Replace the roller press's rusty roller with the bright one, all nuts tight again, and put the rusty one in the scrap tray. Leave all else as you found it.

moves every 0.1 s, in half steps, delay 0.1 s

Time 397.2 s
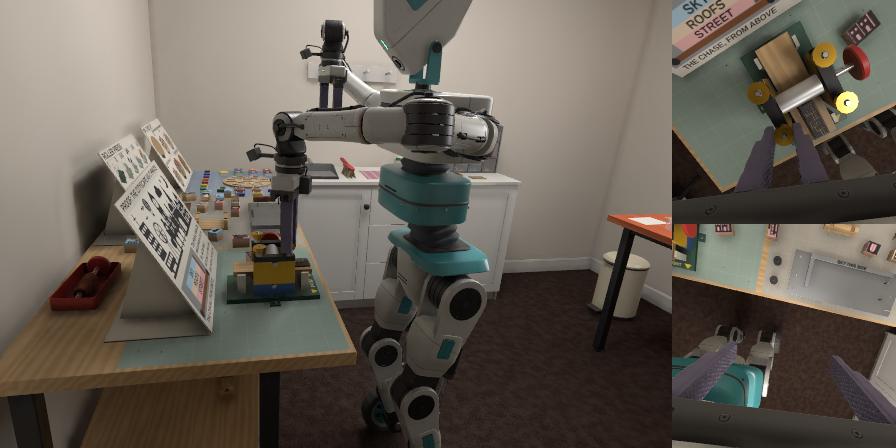C518 R497536598500600500471500596128e498492669 L478592483500600500526500597025e539517439

L503500496500620498500e500502500
L503500496500620498500
L503500496500622498500
L503500496500622498500e500506498
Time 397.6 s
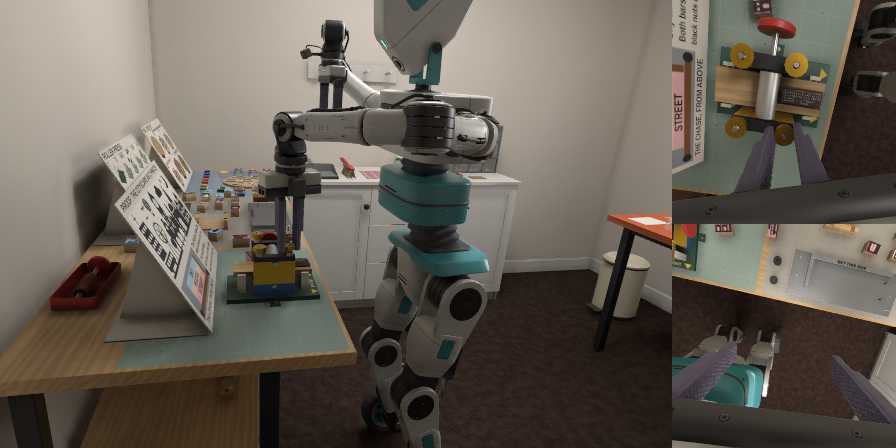C518 R497536598500600500471500596128e498492669 L478592483500600500596500529025e539518438

L503500496500620500500
L503500496500620500500
L503500496500620500500e500502500
L501500496500620500500
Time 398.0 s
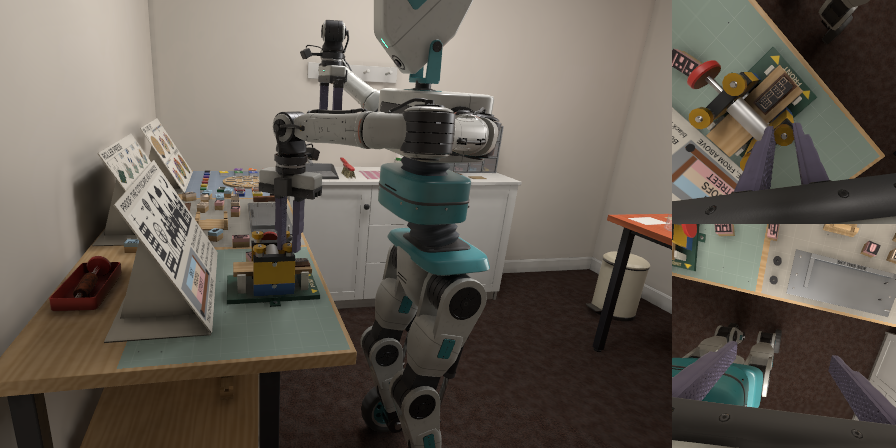C518 R497536598500600500471500596128e497492669 L479592483500600500583500444025e539519438

L501500496500622500500
L501500496500620500500e500502500
L501500496500612500515
L501500496500570500500
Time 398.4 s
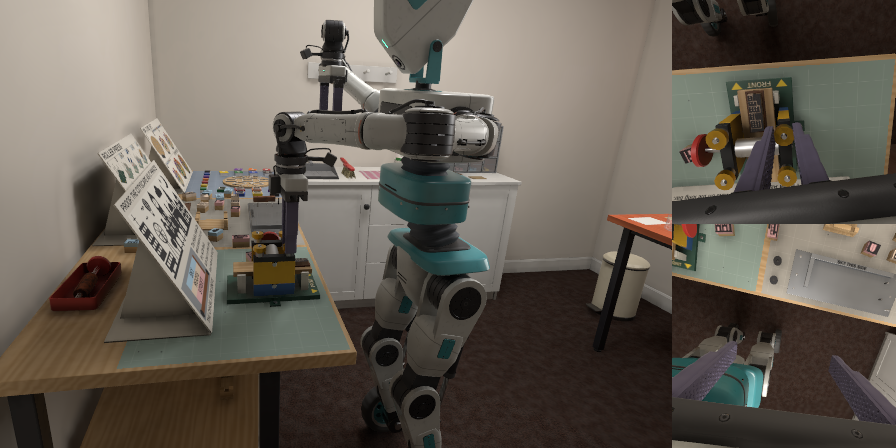C518 R497536598500600500471500596128e497492669 L479593483500600500519500402025e539520438

L500500498498526500500
hold
L500500500500492500500
L500500500500450500500
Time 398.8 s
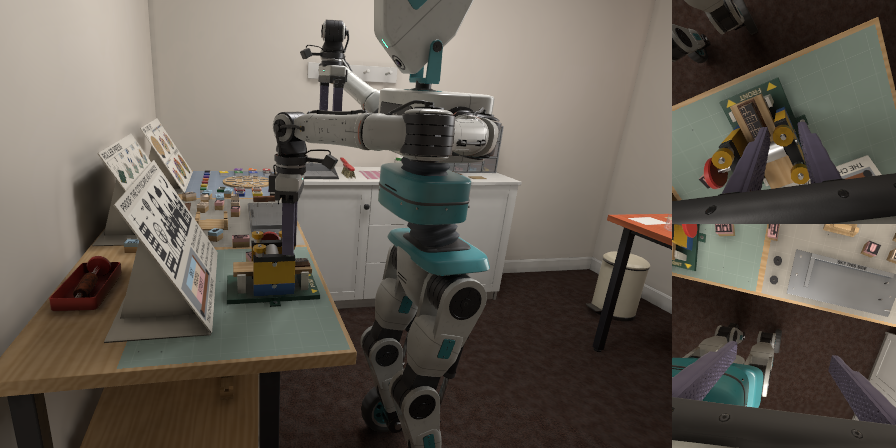C518 R497536598500600500471500596128e497492669 L479593482500600499500499400040e539520438

L500500500500406500500e500490502
L500500500500386500500
L500498500500382500500
L500500500500380500500
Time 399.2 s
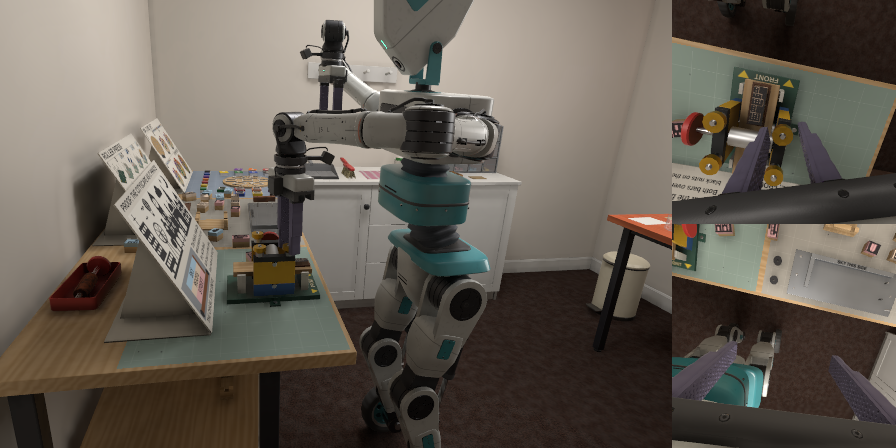C518 R497536598500600500471500596128e498492669 L479593482501600500563499422040e539519438

L500500500500380500500e500496500
L500500500500382500500
L500500500498382500500e498494502
L500502500498382500500
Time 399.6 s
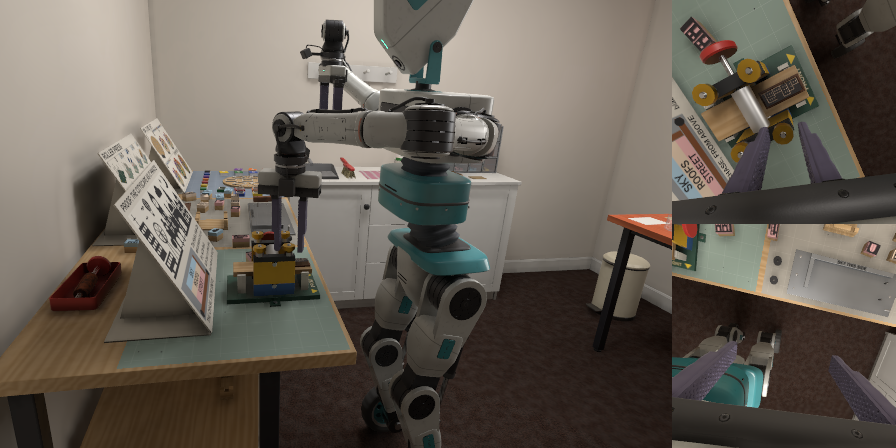C518 R497536598500600500471500596128e497492669 L479593482501600500599499512040e539519438

L500500500500382502500e500490502
L500500500500382502500
L500498500500382500500
L500500500500382500500e497492504
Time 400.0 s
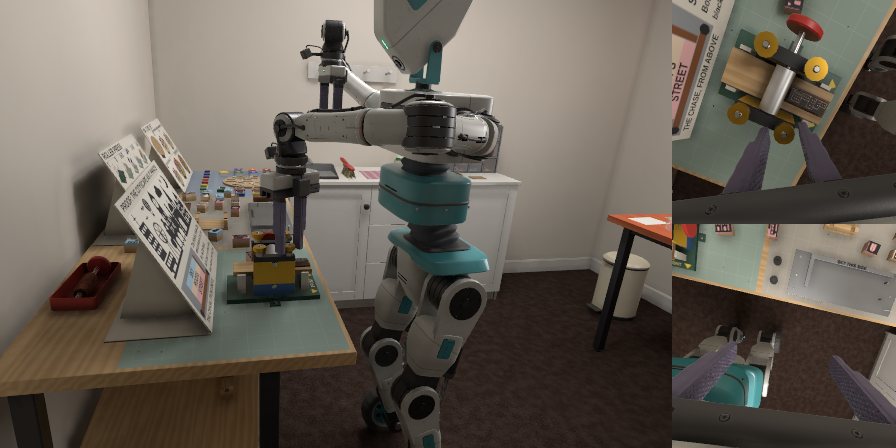C518 R497536598500600500471500596128e497492669 L479593482500600500562500579040e539518438

L500500500500382500500
L500498500500382500500
L500500500500382500500
L500502500500382500500e500494500
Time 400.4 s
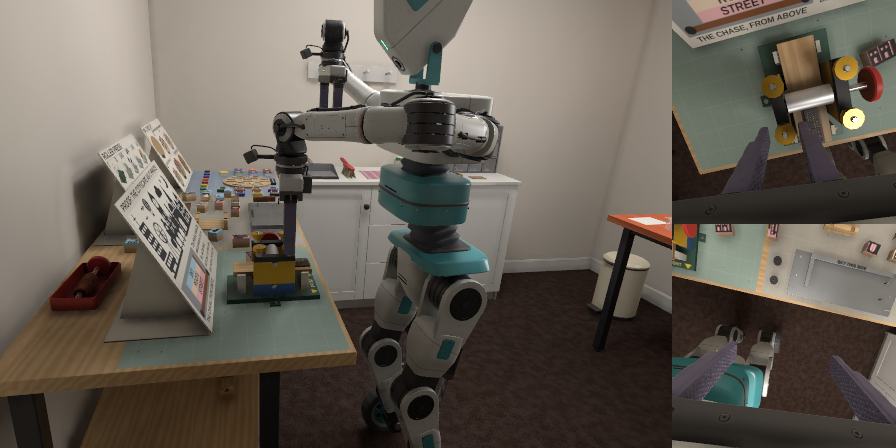C518 R497536598500600500471500596128e498492669 L479592482500600500477500597040e539517439

L500500500500382500500
L500500502500380500500e500490502
L500500502500380500500
L500498500500382500500
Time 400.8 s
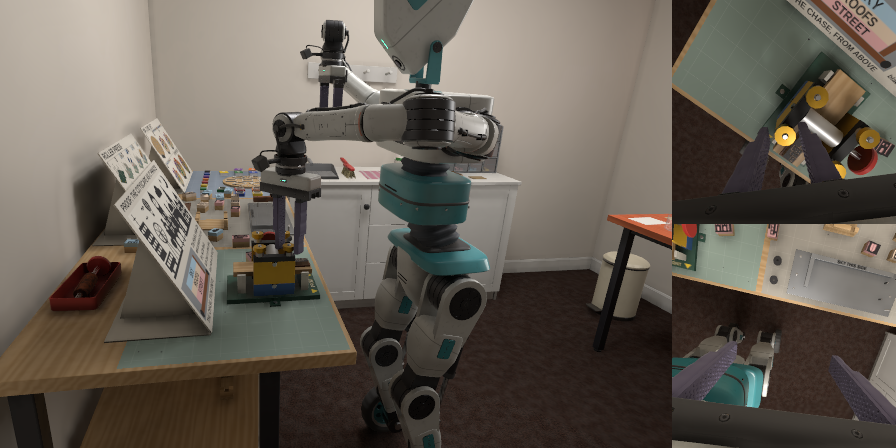C518 R497536598500600500471500596128e497492669 L479593482501600500405501531040e539515439

L500500500500382500500e502492500
L500502500500382502500
L500500500498390502460
L500498500500428500500
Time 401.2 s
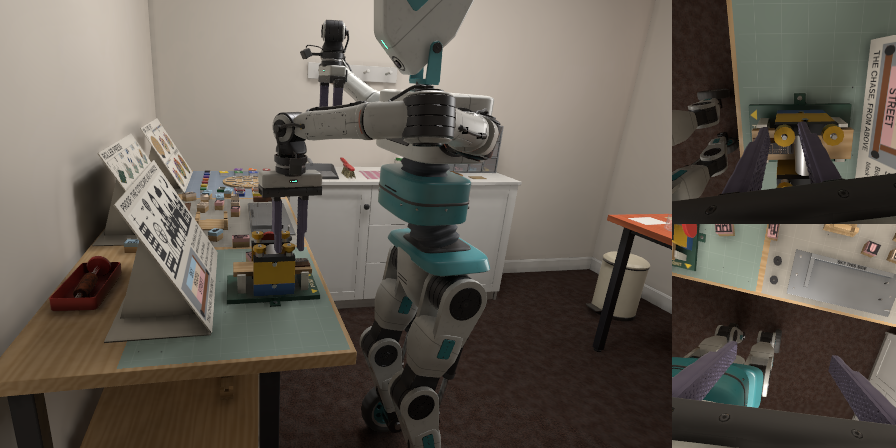C518 R497536598500600500471500596128e497492669 L479593482500600500410500456040e539514439

L500500500500470500500
L500500500500492500500
L500500500500498500500
hold
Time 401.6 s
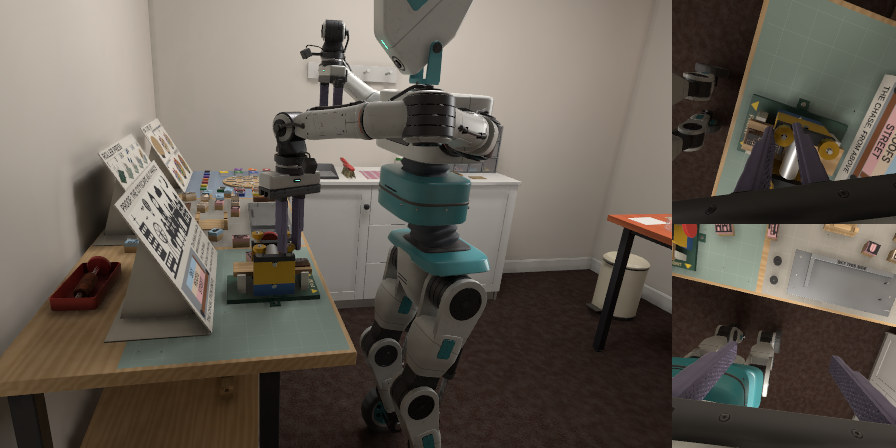C518 R497536598500600500471500596128e497492669 L479593482500600499423500436025e539514439

hold
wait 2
L500500500500550500500e500498500
L500500500500600500500
L500500500500616500500
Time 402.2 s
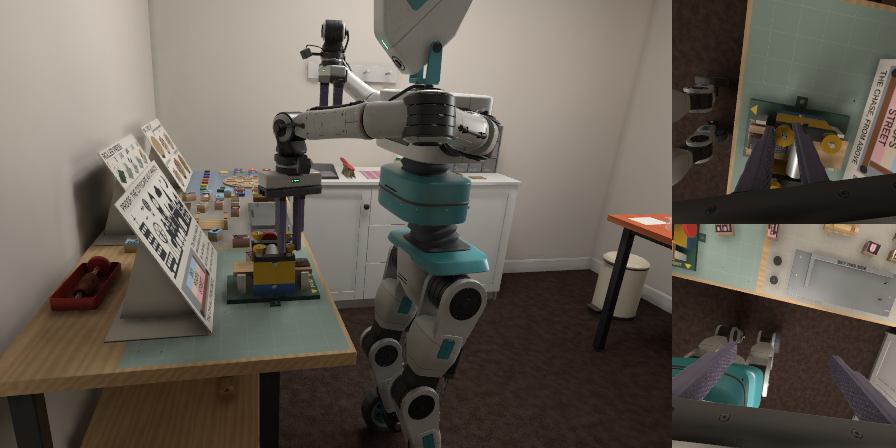C518 R497536598500600500471500596128e497492669 L479593482500600499409500458025e539514439

L502500500500616498500e500502500
L502500500500616498500
L502500500500618498500
L502500500500618498500e498508500
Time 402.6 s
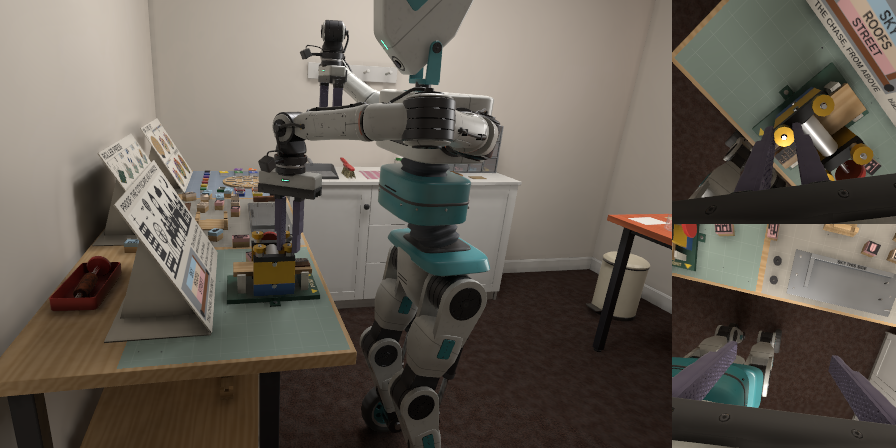C518 R497536598500600500471500596128e497492669 L478593482500600500415500553025e539516439

L504500501500618498500
L504500499500618498500e500500500
L504500499500616498500
L504500499498616498500
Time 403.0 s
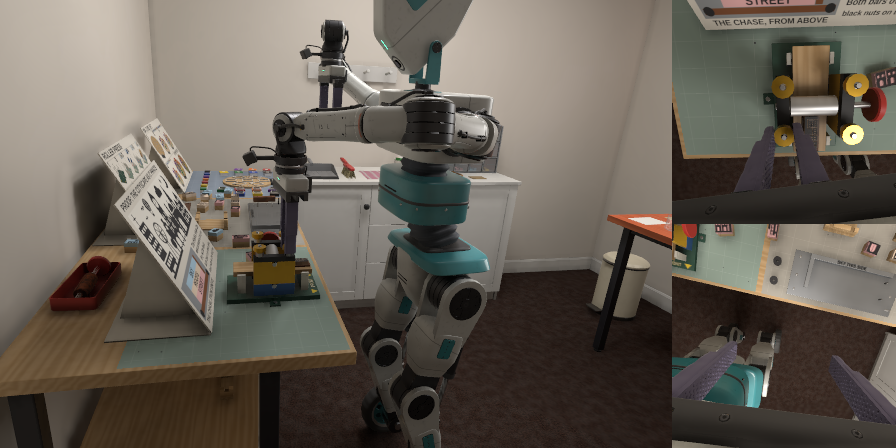C518 R497536598500600500471500596128e498492669 L478593482500600500477500597025e539516439

L504500499498618498500
L505500497498618498500e500500500
L505500497498616498500
L505500497498616498500
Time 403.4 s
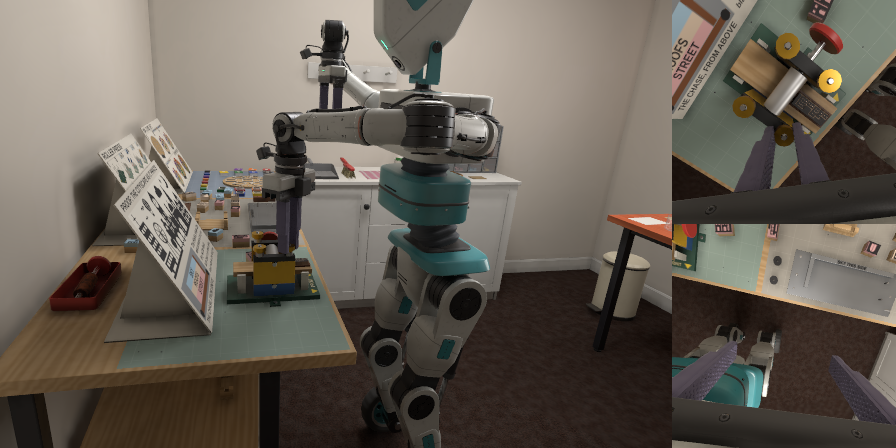C518 R497536598500600500471500596128e498492669 L478593483500600500570500572025e539518439

L505500495498618500500e500502500
L503500494498618500500
L503500494498616500500
L503500494498616500500e500500500
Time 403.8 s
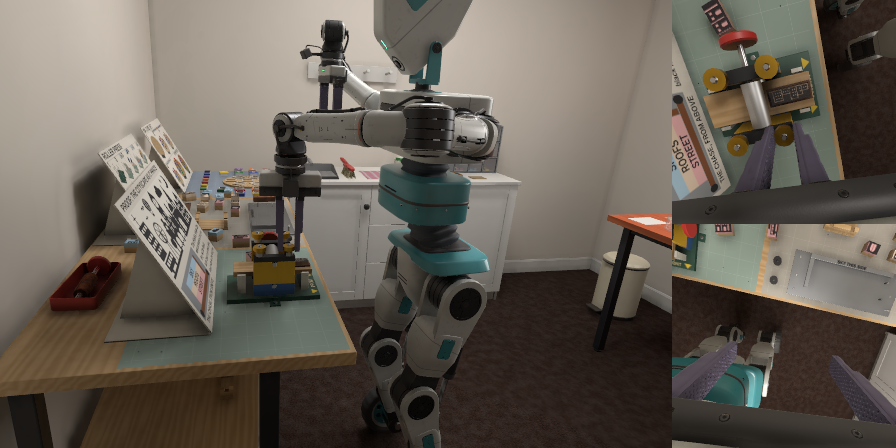C518 R497536598500600500471500596128e498492669 L479593483500600500600500491025e539519438

L501500494498618500500
L501500494498618500500
L501500494500616500500
L501500496500616500500e500500500
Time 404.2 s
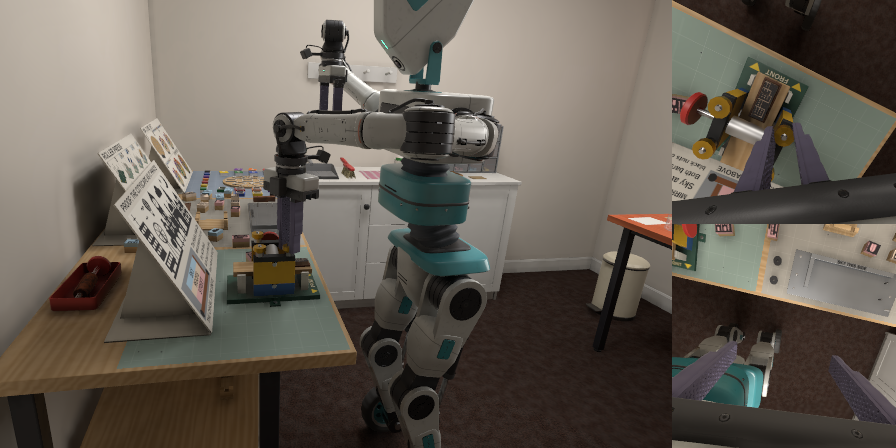C518 R497536598500600500471500596128e497492669 L479593483500600500555500417025e539520438

L499500496500608500500
L499500496500568500500
L499500496500526500500
hold
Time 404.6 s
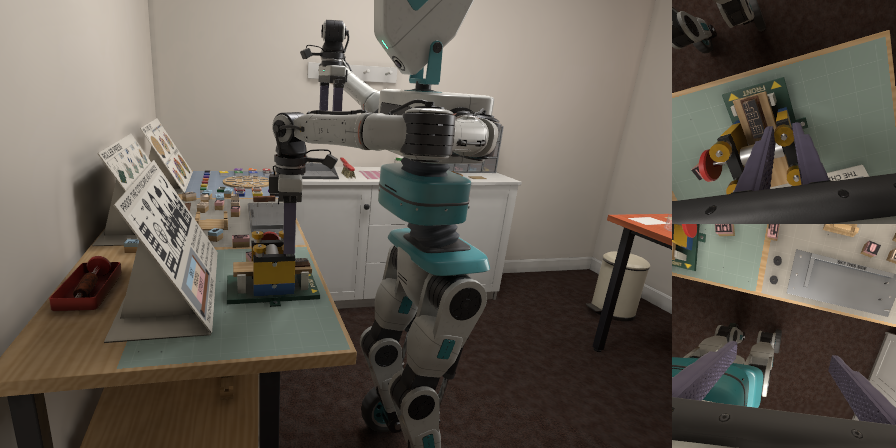C518 R497536598500600500471500596128e497492669 L479593483501600500507500400025e539520438

hold
L500500498498532500500
L500500498498556500500
L500500498500542500500
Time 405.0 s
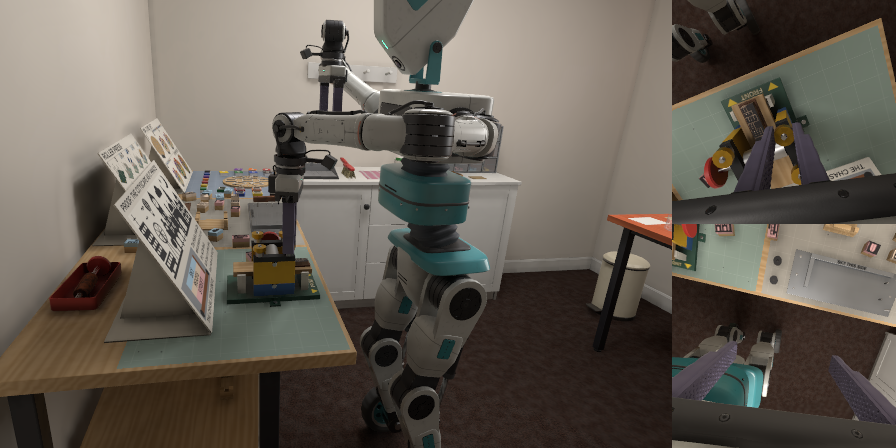C518 R497536598500600500471500596128e497492669 L479593482501600500493500400025e539521438

L500500498500518500500
hold
hold
L500500498500506500517
hold
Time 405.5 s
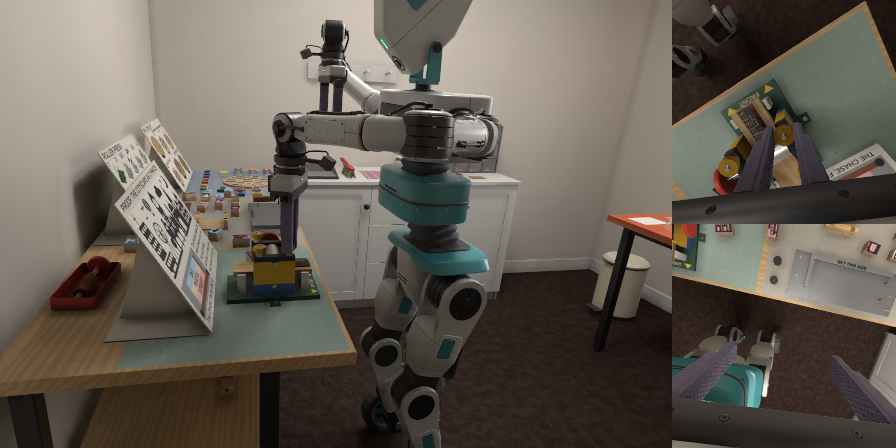C518 R497536598500600500471500596128e497492669 L479593482501600500482500402025e539521438

hold
hold
hold
hold
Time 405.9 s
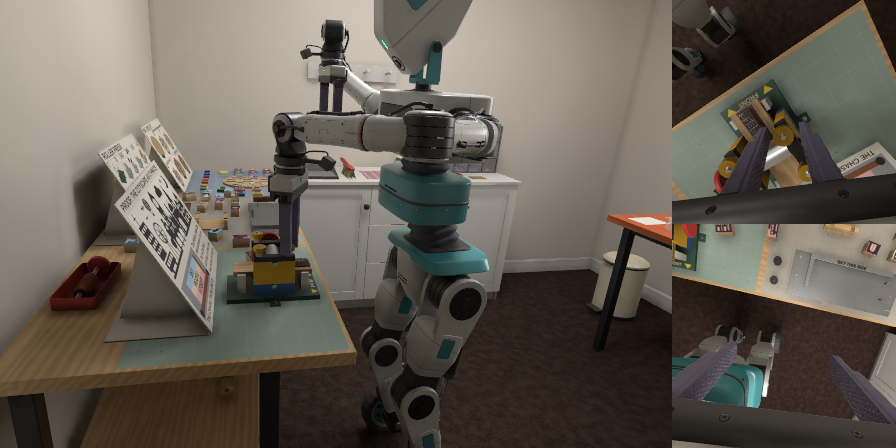C518 R497536598500600500471500596128e497492669 L479593482501600500480500402042e539521438

hold
hold
L500476500
L502448502e504472501
L511424510e506462501
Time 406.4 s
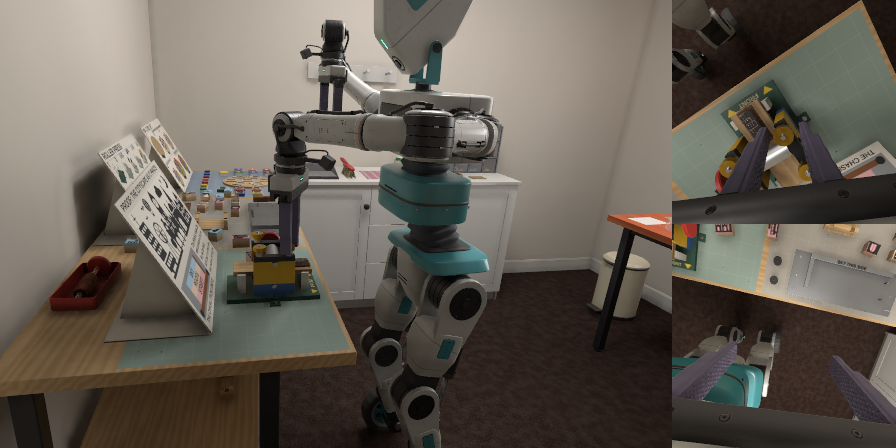C518 R497536598500600500471500596128e497492669 L479589482501600500479500402042e540518438

L523414520e508462501
L532408528e507456505
L536408530
L530424527
